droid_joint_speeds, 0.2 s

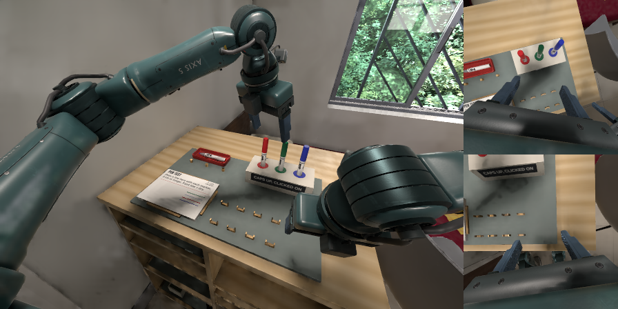R joints 108 34 -92 137 -96 90 104, 340 -88 121, 38 1 -92, 0 -100 -1, 79. L joints 101 20 -72 86 -91 93 29, 514 15 240, 29 -23 -93, -63 -78 0, 80. Torso joints 258. Base. Camera 116 20 425, 81 18 -55, 22 -98 0

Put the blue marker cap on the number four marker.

done
